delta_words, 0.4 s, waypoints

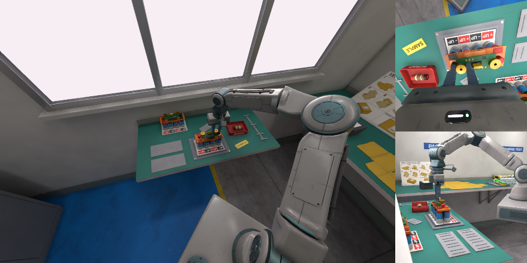R 106 571 492, -1 100 1, -98 -1 -18, 24. Base. Head 32 50. Camera 694, 0 76 65, 100 0 0

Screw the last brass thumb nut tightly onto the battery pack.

R left 2 down 2 tipnear 1 cw 53 close 8 B500500500
